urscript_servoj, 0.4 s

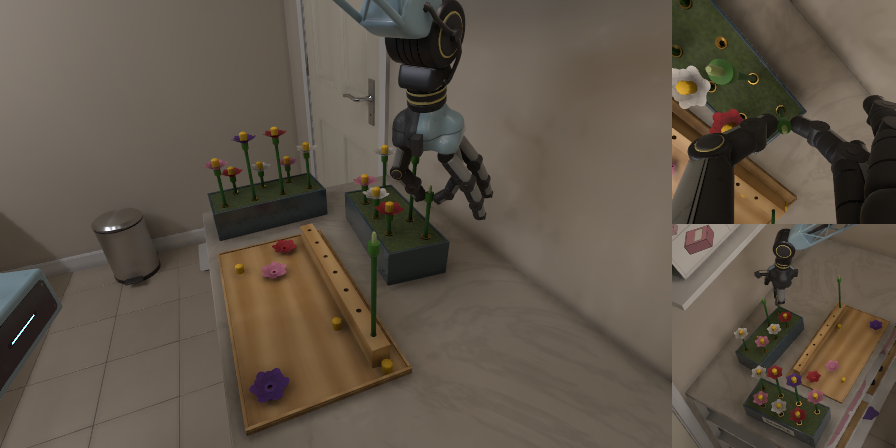R joints -3 39 27 85 -17 46 71, 810 306 176, 18 16 -97, 79 -62 4, 12, tips 0 -19 175, 30 96 176, 0 17 178, -30 95 176. Torso joints 439. Camera 543 -266 479, 13 85 -51, 98 -18 -5
servoj([-0.0504, 0.6880, 0.4693, 1.4875, -0.2943, 0.8052, 1.2320])
rq_move(234)
set_thumb([0.000, -0.019, 0.175])
set_index([0.030, 0.096, 0.176])
set_middle([0.000, 0.017, 0.178])
set_ring([-0.030, 0.095, 0.176])
set_torso([0.439])

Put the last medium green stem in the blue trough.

servoj([-0.0499, 0.6880, 0.4683, 1.4891, -0.2951, 0.8023, 1.2317])
rq_move(221)
set_thumb([0.000, -0.023, 0.175])
set_index([0.030, 0.095, 0.176])
set_middle([0.000, 0.020, 0.177])
set_ring([-0.030, 0.094, 0.176])
